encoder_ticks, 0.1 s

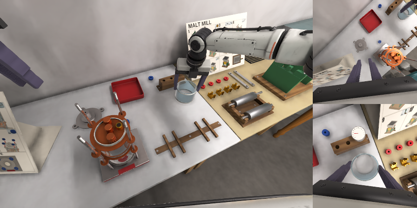R joints 94 26 -109 69 92 -69 53, 612 -191 65, 17 -3 -99, -17 -99 0, 102. L joints 135 61 -107 112 113 -97 36, 403 279 319, 14 -4 -99, -26 -97 0, 29. Torso joints 381. Base. Head -4 51. Camera 146 -5 524, 63 -4 -78, -7 -100 0
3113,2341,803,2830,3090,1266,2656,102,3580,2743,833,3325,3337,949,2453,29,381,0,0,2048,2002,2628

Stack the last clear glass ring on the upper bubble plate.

3147,2347,803,2854,3107,1244,2659,93,3580,2745,833,3328,3336,950,2454,29,382,0,0,2048,2002,2628
